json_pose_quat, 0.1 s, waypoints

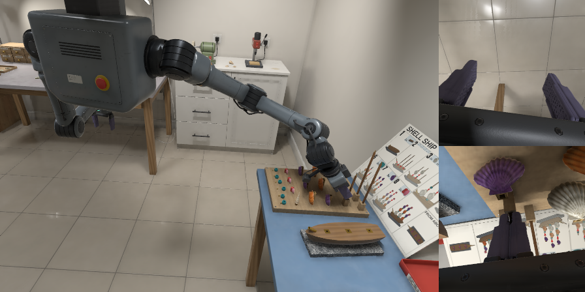R 60 -865 832, 14 -63 -77, 97 23 0, 4. L 415 369 710, 0 0 -100, 0 100 0, 94. Base. Camera -758 -571 1430, 84 18 -51, 25 -97 6
{"right": {"position": [0.060, -0.865, 0.832], "rotation": [0.267, 0.584, 0.736, -0.215], "gripper": 0.004}, "left": {"position": [0.415, 0.369, 0.710], "rotation": [0.000, 0.000, -1.000, 0.000], "gripper": 0.094}, "base": [0.000, 0.000, 0.000]}

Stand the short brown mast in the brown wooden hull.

{"right": {"position": [0.060, -0.865, 0.862], "rotation": [0.262, 0.586, 0.736, -0.217], "gripper": 0.000}, "left": {"position": [0.415, 0.369, 0.711]}, "base": [0.000, 0.001, 0.000]}
